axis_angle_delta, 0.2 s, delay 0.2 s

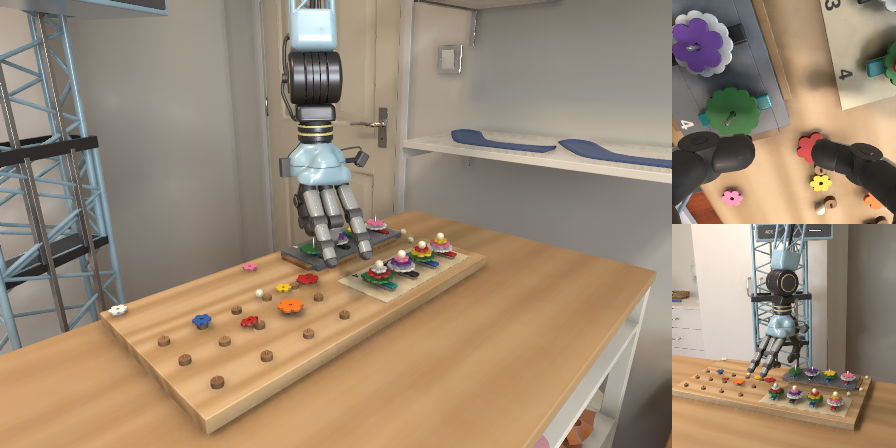R 635 -41 85, 1 -1 -100, 67 -74 1, 40, tips 0 -33 158, 30 124 157, 0 30 160, -30 123 159. Camera 895 -757 373, -28 90 -32, 95 30 -1

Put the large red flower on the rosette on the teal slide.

position: -0.3 -4.9 -2.6; rotation: 0.11 0.07 0.99 5.0; gripper: 4.0; thumb: 0.0 0.0 0.0; index: 0.0 0.0 0.0; middle: 0.0 0.0 0.0; ring: 0.0 0.2 -0.2
